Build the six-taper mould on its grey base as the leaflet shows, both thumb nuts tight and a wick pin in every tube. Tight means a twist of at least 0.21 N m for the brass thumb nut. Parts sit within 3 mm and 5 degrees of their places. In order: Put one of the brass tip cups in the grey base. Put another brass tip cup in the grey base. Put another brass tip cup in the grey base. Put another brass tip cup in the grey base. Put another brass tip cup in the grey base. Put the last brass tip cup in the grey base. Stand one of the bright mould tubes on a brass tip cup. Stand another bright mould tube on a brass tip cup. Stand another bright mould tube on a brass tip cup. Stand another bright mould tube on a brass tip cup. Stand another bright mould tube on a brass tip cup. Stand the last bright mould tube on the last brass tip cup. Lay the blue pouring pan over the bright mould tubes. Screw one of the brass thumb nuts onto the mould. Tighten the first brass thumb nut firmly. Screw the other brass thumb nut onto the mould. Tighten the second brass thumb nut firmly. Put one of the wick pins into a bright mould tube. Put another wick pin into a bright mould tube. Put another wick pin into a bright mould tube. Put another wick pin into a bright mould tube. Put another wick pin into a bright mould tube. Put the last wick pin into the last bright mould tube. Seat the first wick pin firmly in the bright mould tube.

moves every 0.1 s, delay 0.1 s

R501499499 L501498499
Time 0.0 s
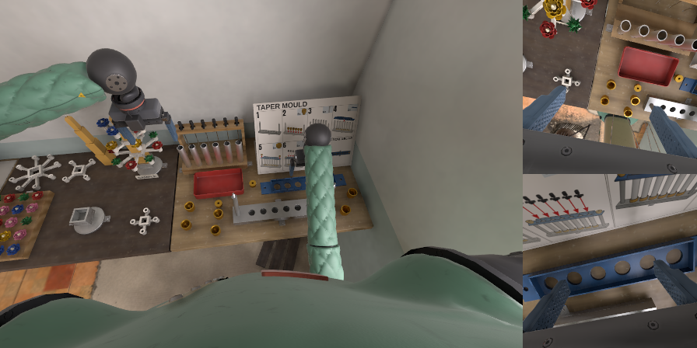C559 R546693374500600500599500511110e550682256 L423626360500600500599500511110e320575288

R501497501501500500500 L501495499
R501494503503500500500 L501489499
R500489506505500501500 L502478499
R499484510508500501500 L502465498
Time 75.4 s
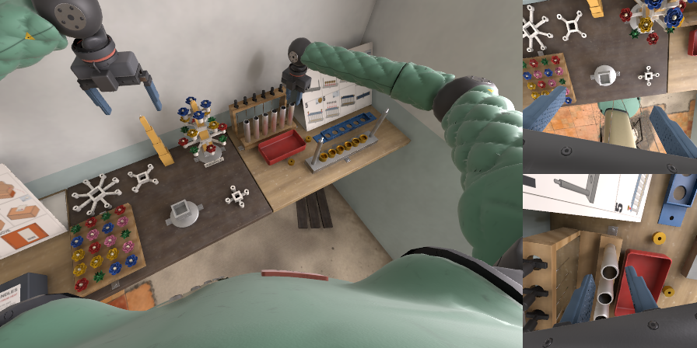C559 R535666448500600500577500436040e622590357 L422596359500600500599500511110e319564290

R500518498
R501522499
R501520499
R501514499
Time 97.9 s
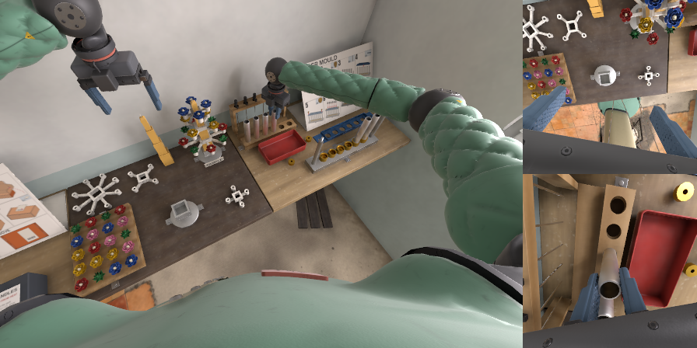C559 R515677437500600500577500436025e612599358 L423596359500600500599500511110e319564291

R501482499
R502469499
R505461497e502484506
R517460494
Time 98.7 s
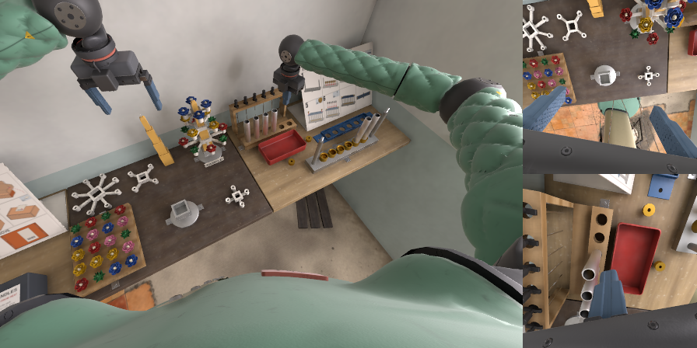C559 R529656433500600501577501436000e628590353 L423596359500600500599500511110e319564291

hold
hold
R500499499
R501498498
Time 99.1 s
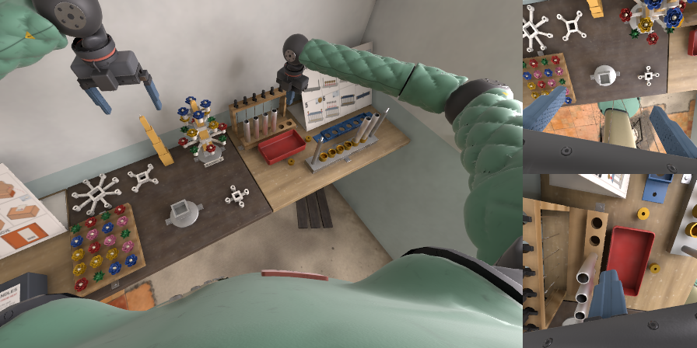C559 R529656433500600501577500436000e628590353 L422596359500600500599500511110e319564290

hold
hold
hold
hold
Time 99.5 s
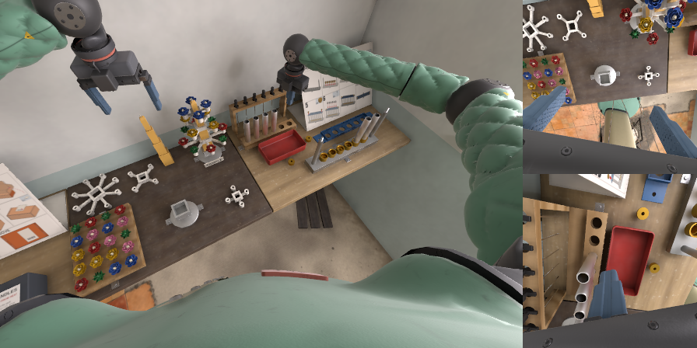C559 R529656433500600501577500436000e628589353 L422596359500600500599500511110e319564291

hold
R494501501500500500540
R487504503
R475507506
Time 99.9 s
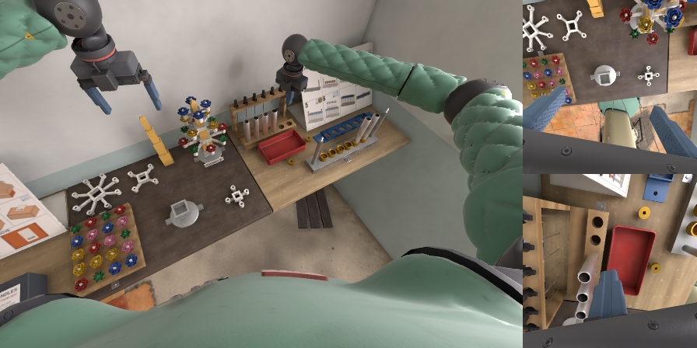C559 R525657434500600500577500436025e626590355 L422596359500600500599500511110e319564291

R468509509
R472513508
R482516505500500501500
R493515502
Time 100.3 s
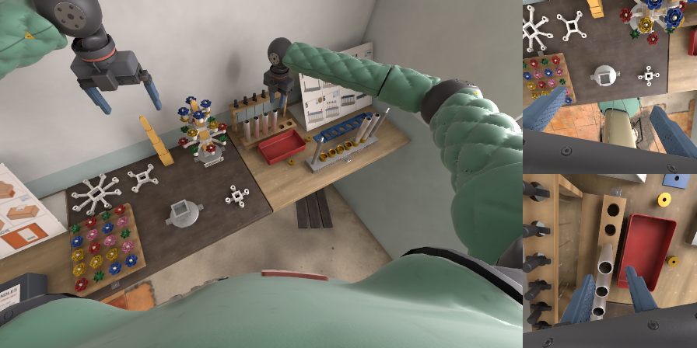C559 R516663437500600500577500436040e616594358 L423596359500600500599500511110e320564290

R499511500
R502506499e491502503
hold
hold
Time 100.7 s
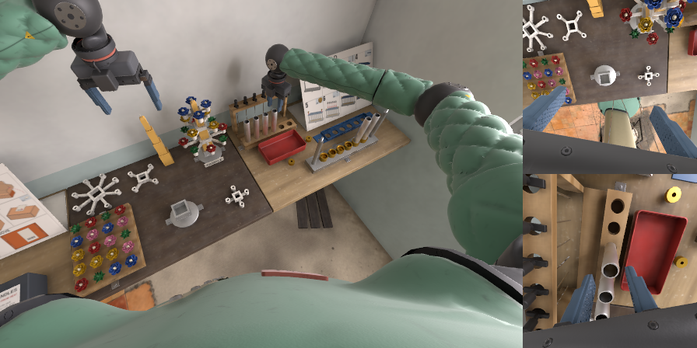C559 R515666438499600500577501436040e614595359 L423596359500600500599500511110e319564291

hold
R501499499
hold
R502502499
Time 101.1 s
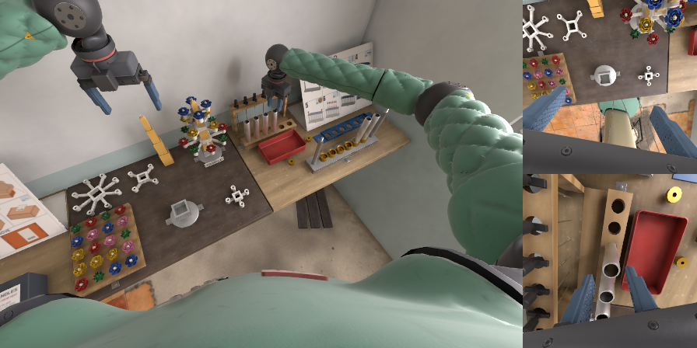C559 R515666438500600500577501436040e614595359 L423596359500600500599500511110e319564290

R502508498
R502515498
R502521499
R501521499
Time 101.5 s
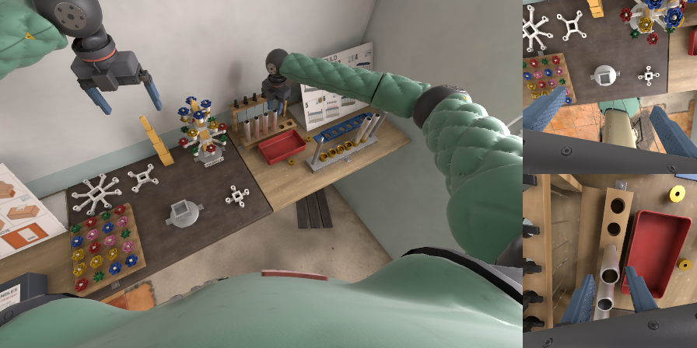C559 R515672438500600500577500436040e613598358 L423596359500600500599500511110e319564291

R501516499
R501508499
hold
hold
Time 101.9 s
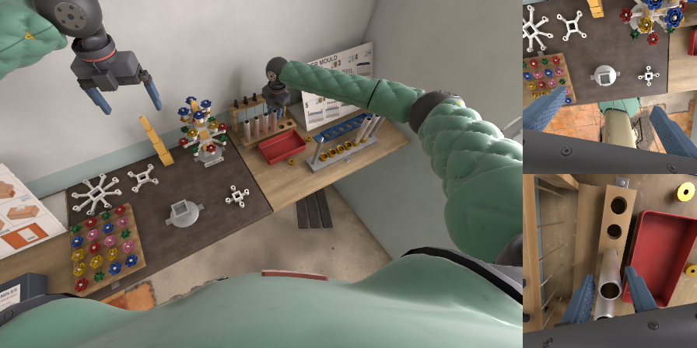C559 R515678438500600500577500436040e612601357 L423596359500600500599500511110e319564290

R501498499500500500460
hold
hold
hold
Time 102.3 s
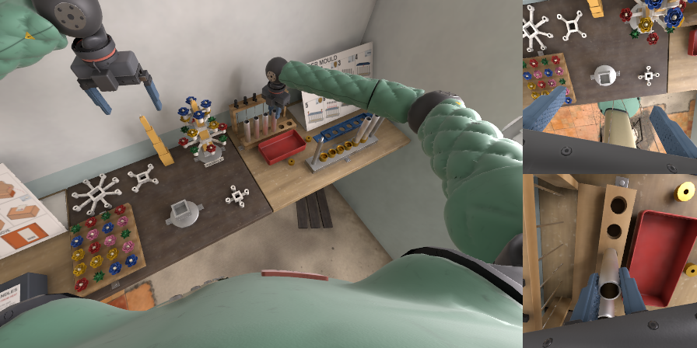C559 R515677438500600500577500436025e612601357 L423596359500600500599500511110e319564291

R501498499
R501491499
R501482499
R502468498e498487507
R505457497e503481507
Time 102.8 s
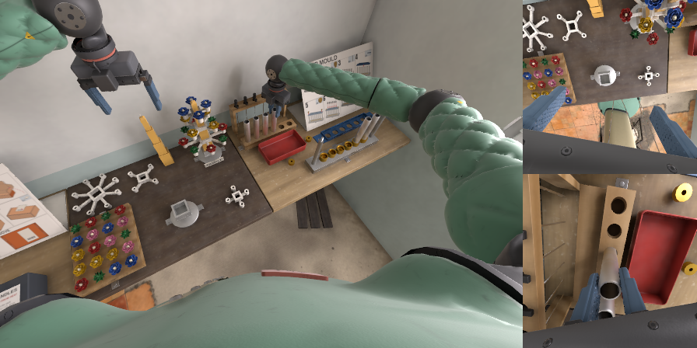C559 R515673438500600500577500436025e614597358 L423596359500600500599500511110e319564290

R516454494
R529461490
R541470487
R548480485
